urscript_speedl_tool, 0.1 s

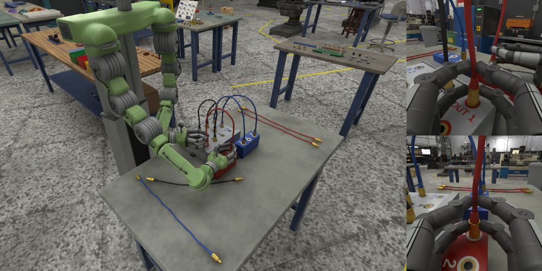R 124 734 866, 59 1 81, 81 -2 -59, 3, tips 18 -8 146, 18 10 147, -18 12 146, -18 -13 145. L 8 730 930, 100 1 -8, -8 -1 -100, 2, tips 18 7 145, 18 -10 146, -18 -13 146, -18 13 145. Base. Camera 852, 0 60 80, 100 1 0

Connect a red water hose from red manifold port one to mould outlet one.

speedl(in_tool([0.003, -0.006, 0.000, 0.00, 0.00, 0.00]), a=5) # right
rq_move(255) # right
set_thumb([0.000, 0.000, 0.000]) # right
set_index([0.000, 0.000, 0.000]) # right
set_middle([0.000, 0.000, 0.000]) # right
set_ring([0.000, 0.000, 0.000]) # right
speedl(in_tool([0.003, -0.004, -0.006, 0.00, 0.00, 0.00]), a=5) # left
rq_move(255) # left
set_thumb([0.000, 0.000, 0.000]) # left
set_index([0.000, 0.000, 0.000]) # left
set_middle([0.000, 0.000, 0.000]) # left
set_ring([0.000, 0.000, 0.000]) # left
set_base([0.000, 0.000, 0.00])
